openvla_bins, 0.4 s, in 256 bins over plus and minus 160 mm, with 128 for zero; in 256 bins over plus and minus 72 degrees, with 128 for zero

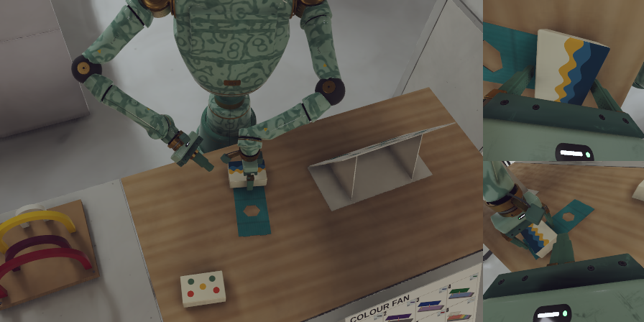R -107 21 1606, 75 63 22, -47 73 -50, 0. L 23 43 1714, -3 55 84, -10 -83 54, 107. Base. Camera 2344, 4 -54 -84

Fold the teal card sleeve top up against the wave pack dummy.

128 128 128 128 128 128 0 133 117 91 127 138 142 219 128 128 128
